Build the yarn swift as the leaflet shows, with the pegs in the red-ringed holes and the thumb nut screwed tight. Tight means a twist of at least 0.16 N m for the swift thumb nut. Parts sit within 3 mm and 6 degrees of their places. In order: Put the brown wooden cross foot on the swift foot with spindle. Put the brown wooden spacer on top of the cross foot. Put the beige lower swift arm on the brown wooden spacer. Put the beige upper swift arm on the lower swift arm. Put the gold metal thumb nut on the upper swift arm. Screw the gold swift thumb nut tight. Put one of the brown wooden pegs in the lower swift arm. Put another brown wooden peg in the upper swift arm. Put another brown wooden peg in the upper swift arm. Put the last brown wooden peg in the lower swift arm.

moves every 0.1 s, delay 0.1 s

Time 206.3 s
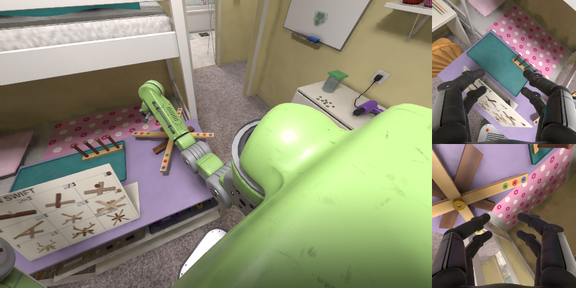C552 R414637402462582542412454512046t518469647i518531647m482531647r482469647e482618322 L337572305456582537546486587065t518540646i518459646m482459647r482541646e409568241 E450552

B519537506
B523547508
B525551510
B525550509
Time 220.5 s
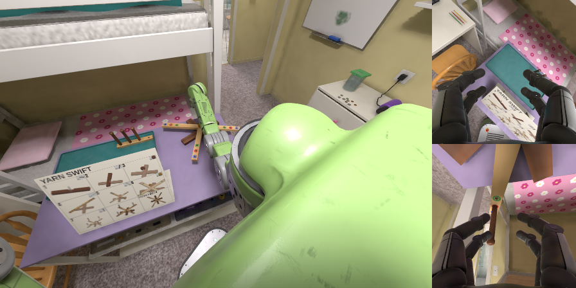C552 R471653450492576565402506480046t518469647i518531647m482531646r482469646e502619338 L337572305456582537546486587065t518540646i518459646m482459647r482541646e411568242 E450552

R465495454492486497500
R463497454493486498500
R462498455494485499500
R460500456495485500500
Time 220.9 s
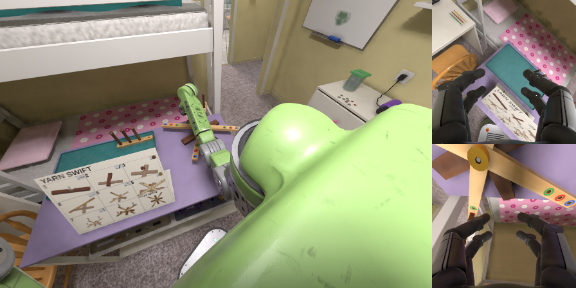C552 R456652431483582555408508461046t518469647i518531647m482531646r482469646e498623331 L337572305456582537546485587065t518540646i518459646m482459647r482541646e411568242 E450552

R458501458496485501500
R455504462498485502500
R453506465499484503500
R452507469500484504500
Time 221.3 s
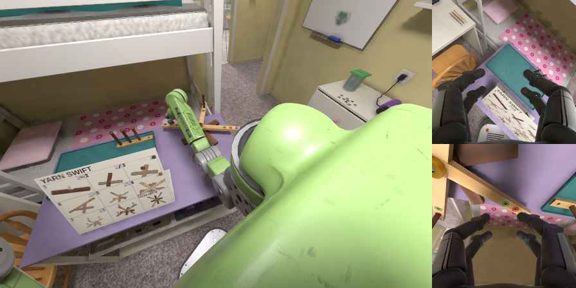C552 R435654413469583546421504439046t518469647i518531647m482531646r482469646e494627322 L337572305456582537546485587065t518540646i518459646m482459647r482541646e411568242 E450552

R451507472501484505500
R451508475502484506500
R451509478503484506500
R450510480503484507500
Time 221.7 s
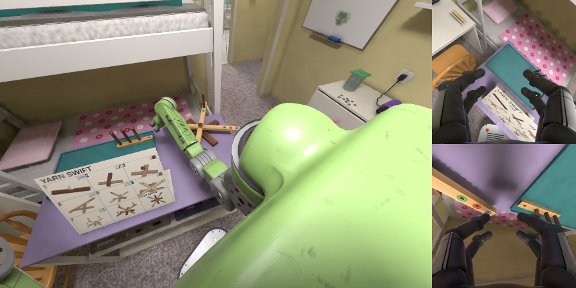C552 R416657403455580540434501425046t518469647i518531647m482531646r482469646e490628320 L337572305456582537546485587065t518540646i518459646m482459647r482541646e411568242 E450552

R451510482503484507500
R456509484504486507500
R463507487504488506500
R474505491503492505500
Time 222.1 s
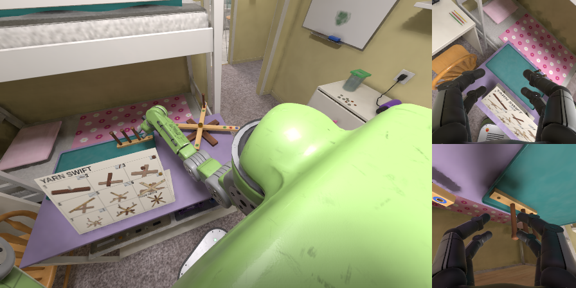C552 R394661396439573532454500411046t518469647i518531647m482531646r482469646e484627319 L337572305456582537546485587065t518540646i518459646m482459647r482541646e411568242 E450552

R483503495501495503500
R492501498
R498499499501499501500
hold
